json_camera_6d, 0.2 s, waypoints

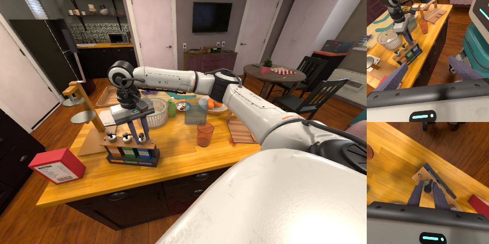R -168 69 501, -1 77 64, -83 36 -43, 30. L -301 119 156, 54 17 82, 68 50 -55, 128. Base. Head -42 40. Camera 532, 0 -77 -64
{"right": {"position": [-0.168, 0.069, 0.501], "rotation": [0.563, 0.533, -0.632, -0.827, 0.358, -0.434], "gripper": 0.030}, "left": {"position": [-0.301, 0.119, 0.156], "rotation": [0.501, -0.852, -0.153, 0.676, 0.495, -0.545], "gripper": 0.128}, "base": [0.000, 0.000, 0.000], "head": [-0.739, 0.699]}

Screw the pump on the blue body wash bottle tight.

{"right": {"position": [-0.168, 0.069, 0.502], "rotation": [0.117, 0.638, -0.761, -0.993, 0.078, -0.088], "gripper": 0.024}, "left": {"position": [-0.301, 0.119, 0.156], "rotation": [0.500, -0.852, -0.152, 0.677, 0.495, -0.545], "gripper": 0.128}, "base": [0.000, 0.000, 0.000], "head": [-0.738, 0.699]}
